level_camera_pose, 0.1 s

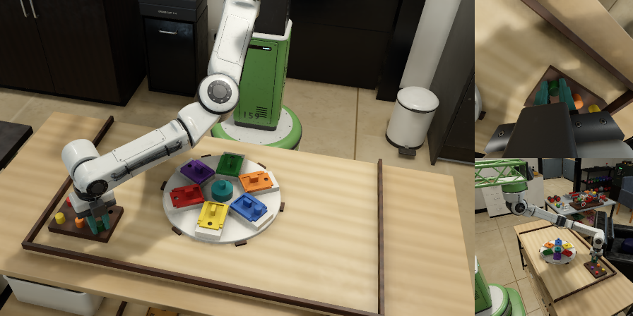R -324 936 765, 0 100 0, -84 0 -54, 20. Base. Camera 986, 2 67 74, 100 -3 0
R419734441500600500416500446020 B500500500

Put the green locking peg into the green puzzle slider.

R419730441500600500416500446000
